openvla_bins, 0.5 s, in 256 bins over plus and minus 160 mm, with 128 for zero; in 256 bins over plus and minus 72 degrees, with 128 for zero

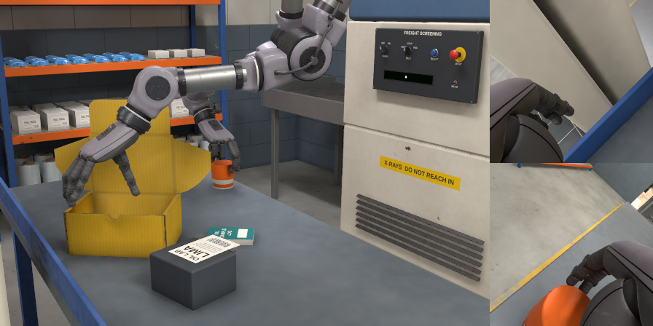R -63 5 1691, 1 97 26, 71 18 -68, 80, tips 15 -1 124, 25 94 126, 5 94 125, -11 40 66, -27 38 59. L -263 57 1068, 1 97 26, 94 -10 33, 96, tips 15 12 123, 26 -105 124, 5 -106 125, -16 -106 122, -40 -102 103. Base. Camera 505, -1 -97 -26

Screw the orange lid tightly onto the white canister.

128 128 128 128 128 128 168 128 136 128 128 120 128 128 121 128 128 128 128 128 128 128 128 128 128 128 128 128 255 128 128 128 128 128 128 128 128 128 128 128 128 128 128 128 128 128 128
